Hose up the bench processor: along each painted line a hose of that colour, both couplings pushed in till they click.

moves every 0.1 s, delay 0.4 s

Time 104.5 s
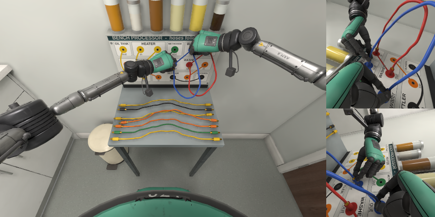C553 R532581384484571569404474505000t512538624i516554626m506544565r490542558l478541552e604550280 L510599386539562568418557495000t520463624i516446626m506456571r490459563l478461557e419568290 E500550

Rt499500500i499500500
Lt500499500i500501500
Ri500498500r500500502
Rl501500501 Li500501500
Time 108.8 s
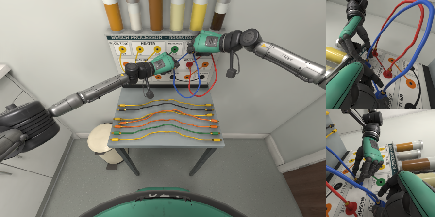C554 R532580382484571569404474505010t515529625i515565625m506543574r490541566l479540559e604549278 L510600384539562568418557495011t515472624i515434625m507456572r490460566l478460558e418568288 E500550

R538496474510512508500 L467496463496489503500e459459486
R537507479510515508500 L471502465496487504500e469460489
R537513482510516506500 L472505466496484504500e476467489
R537515483509517505500 L472508464495483504500e480477486
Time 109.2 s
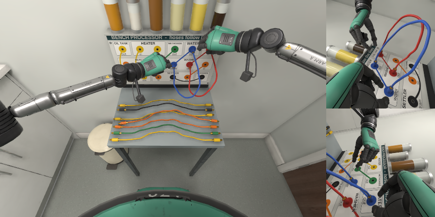C554 R543571371486564575406467510010t515529625i515565625m506543575r490541566l479540559e617545264 L497594372532564570418556487010t515471624i515435626m506457574r490460566l478461559e399558283 E500550

R538516483507518502500 L471509463495482505500
R540517483504519500500 L471508462495482506500
R541518483500520498500 L471509462495481506500
R539519483498521498500 L472510464495481506500
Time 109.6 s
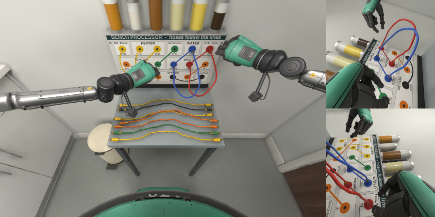C554 R558575363497553585413457524010t515529625i515565625m506543575r490541566l479540559e623540248 L485595358515569571420551468010t515471624i515435626m506456574r490460566l479461560e388545277 E500550

R536520484497521497500 L474511467495481506500
R533522484496520497500 L476512472495481506500
R529524484495520497500 L479513478495481506500e504506504
R524527484495520498500 L483514483495481506500e509508511
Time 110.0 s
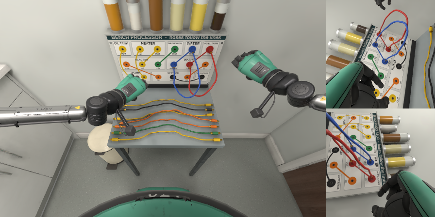C554 R577582356524551583424457549010t515529625i515565625m506543575r490541566l479540559e625536240 L471600341489574566429541443010t515471624i515435626m506456574r490460566l479461560e382544270 E500550

R519530485494520498500 L486514489495481505500e514511515
R515531486493519499500 L489516493495481505500e517514517
R512532486493519499500 L491517498495481506500e520516519
R510533486493519499500 L493517501495482506500e523516520
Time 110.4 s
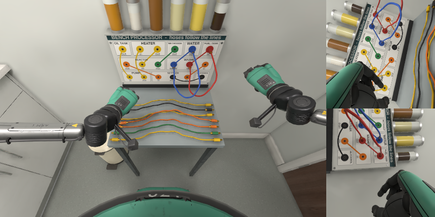C554 R588591350545554571437462568010t515529625i515565625m506543575r490541566l479540559e626535238 L463604333471576557442533426010t515471624i515435626m506456574r490460566l479461560e383546271 E500550

R509535486493520500500 L494518503495482505500e524516519
R508535486493520500500 L495517504496482505500e524515517
R507535487492519501500 L494517504496482506500e525516515
R503534487492519502500 L494518504496482505500e525516513
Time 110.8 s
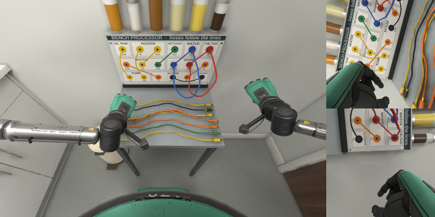C554 R594606342564560549460471587010t515529625i515565625m506543575r490541566l479540559e624541242 L457612331450577540463523410010t515471624i515435626m506456574r490460566l479461560e390552277 E500550

R497533489493519502500 L494519504496482505500
R486529491493517502500 L496519504496484504500
R472523495494515503500 L497517504496487504500
R461516499496512503500 L498516504497489503500
